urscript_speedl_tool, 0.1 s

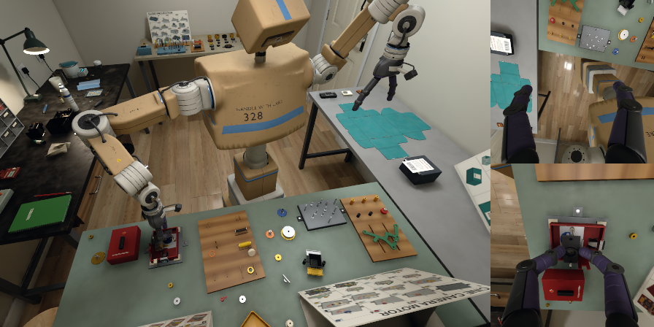R -304 784 426, 0 100 1, 20 1 -98, 21, tips 0 -19 146, 0 18 146. L 423 410 689, 0 100 0, -92 0 -40, 126, tips 0 75 146, 0 -74 147. Base. Camera 888, -1 71 70, 100 1 0

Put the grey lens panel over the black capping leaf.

speedl(in_tool([-0.075, -0.003, 0.018, 0.03, 0.31, 0.00]), a=5) # right
rq_move(198) # right
set_thumb([0.000, 0.000, 0.000]) # right
set_index([0.000, 0.000, 0.000]) # right
speedl(in_tool([0.000, 0.000, 0.000, 0.00, 0.00, 0.00]), a=5) # left
rq_move(0) # left
set_thumb([0.000, 0.000, 0.000]) # left
set_index([0.000, 0.000, 0.000]) # left
set_base([0.000, 0.000, 0.00])
